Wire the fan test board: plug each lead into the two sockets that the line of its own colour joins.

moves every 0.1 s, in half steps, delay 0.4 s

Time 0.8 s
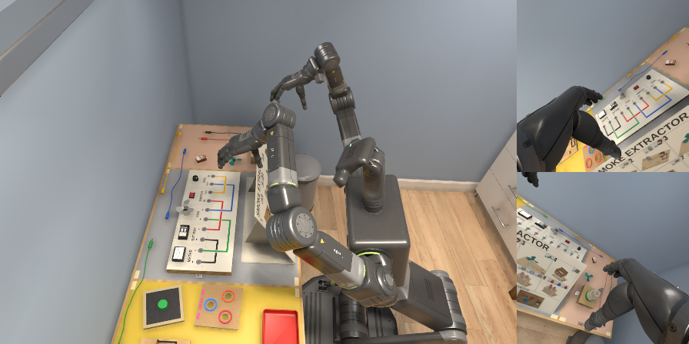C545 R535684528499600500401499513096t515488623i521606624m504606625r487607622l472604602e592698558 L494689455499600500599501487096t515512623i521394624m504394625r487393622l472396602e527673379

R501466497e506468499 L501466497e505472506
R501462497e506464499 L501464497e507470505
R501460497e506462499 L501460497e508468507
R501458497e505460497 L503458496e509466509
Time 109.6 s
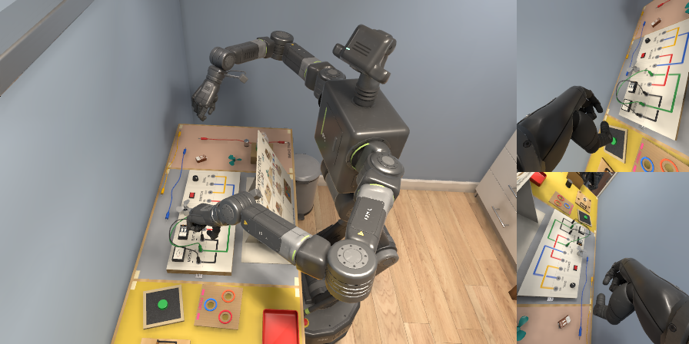C545 R455702523485599508460501408010t518529607i518564608m507543574r490541566l479539560e519663598 L470716403483598488579506439009t518470606i518436608m506456574r490460566l479461559e560659344

B500496512
hold
hold
hold
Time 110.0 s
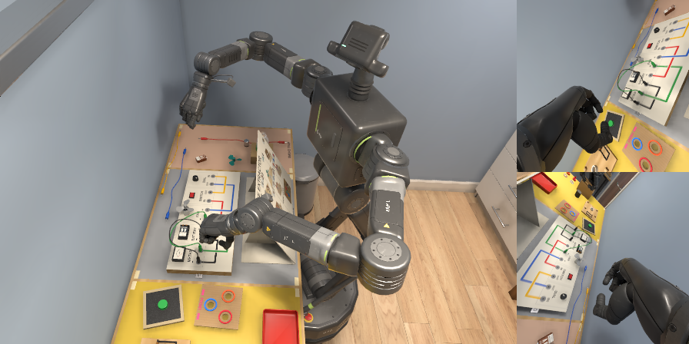C545 R448702513484599506472501404010t518529607i518564608m507543574r490541566l479539560e505663596 L478716395485598487586506449009t518470606i518436608m506456574r490460566l479461559e572659348

hold
hold
E498501
E483502
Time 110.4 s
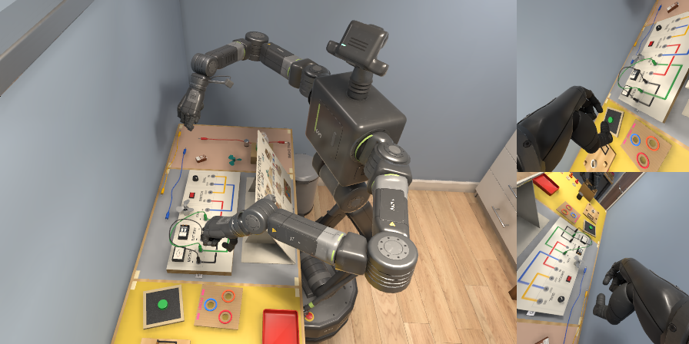C545 R448702512484599506473502404010t518529607i518564608m507543574r490541566l479539560e504663596 L479716394485598486586506450009t518470606i518436608m506456574r490460566l479461559e573659348

E457505
E425509
E394513
E369516
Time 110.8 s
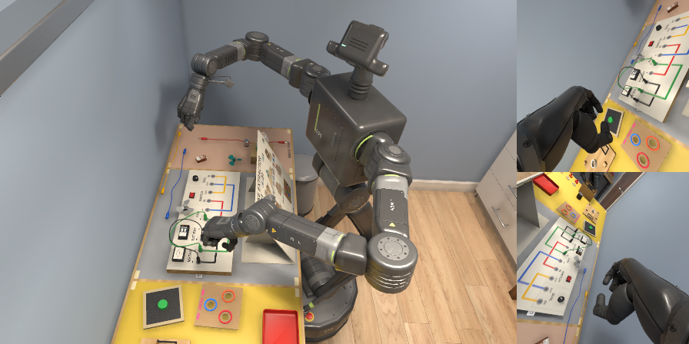C545 R448702512484599506473501404010t518529607i518564608m507543574r490541566l479539560e504663596 L479716395485598486586506450009t518470606i518436608m506456574r490460566l479461559e573659348

E353518
E348518
E353517
E369515
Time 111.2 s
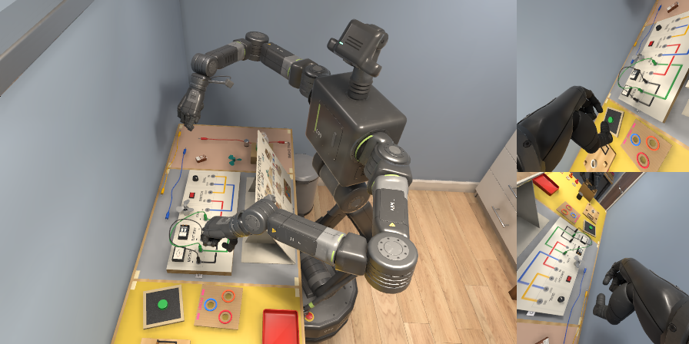C545 R448702512484599506473502404010t518529607i518564608m507543574r490541566l479539560e504663596 L479716394485598486586506450009t518470606i518436608m506456574r490460566l479461559e573659348

E394513
E426509
hold
hold
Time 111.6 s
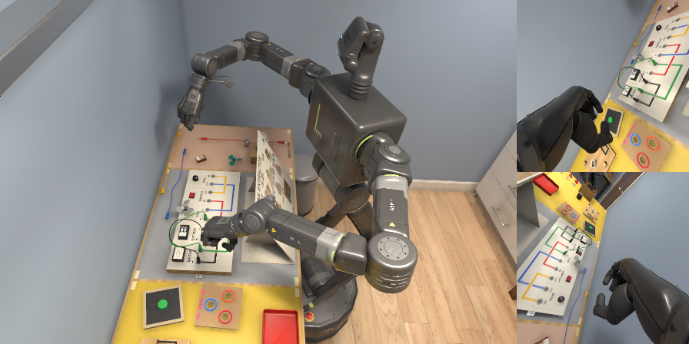C545 R448702512484599506473502404010t518529607i518564608m507543574r490541566l479539560e504663596 L479716395485598486586506450009t518470606i518436608m506456574r490460566l479461559e573659348

hold
hold
hold
hold
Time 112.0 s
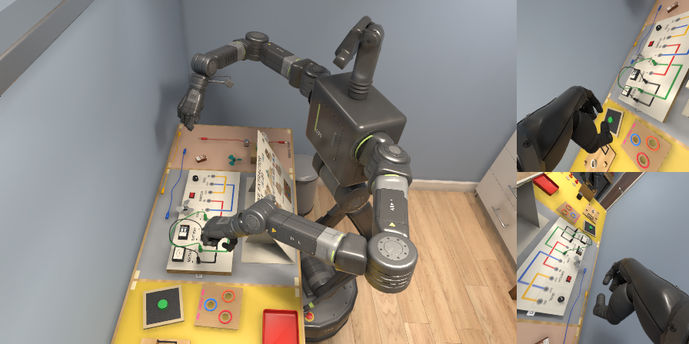C545 R448702512484599506473501404010t518529607i518564608m507543574r490541566l479539560e504663596 L479716395485598486586506450009t518470606i518436608m506456574r490460566l479461559e573659348

hold
R505482504499500494500
R508472509496500486500
R514488519493500481500
R521512534491500475500
R527536544491500470500
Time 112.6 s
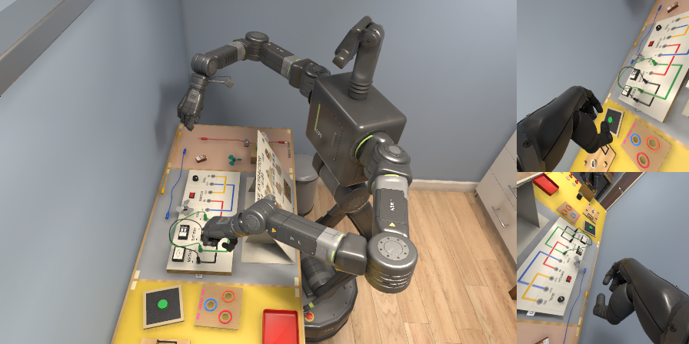C545 R448702512485599506473502404010t518529607i518564608m507543574r490541566l479539560e504663596 L479716395485598486586506450009t518470606i518436608m506456574r490460566l479461559e573659348

R529548550490498469500
R530558557490496464500
R533562564490496461500
R533562569491494463500
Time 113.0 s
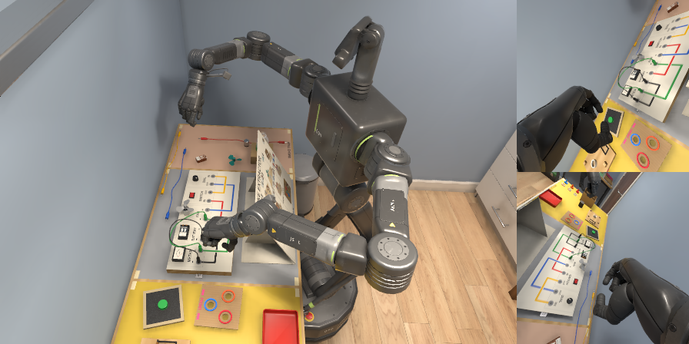C545 R452701517501600501473501404010t518529607i518564608m507543574r490541566l479539560e507664598 L479716394485598486586506450009t518470606i518436608m506456574r490460566l479461559e573659348

R536562577491494463500
R536556581492494468500
R538552585493492474500
R543550589497490480500
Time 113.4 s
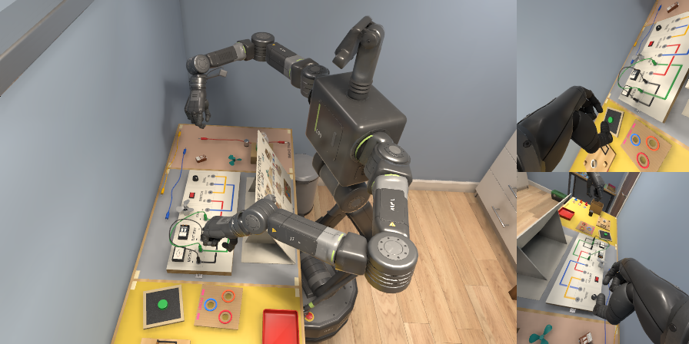C545 R459714530527596494476501403010t518529607i518564608m507543574r490541566l479539560e512667602 L479716395485598486586506450009t518470606i518436608m506456574r490460566l479461559e573659348

R547548596499490487500
R553546597499492494500
R556542595500492500500
R560540594503490501500
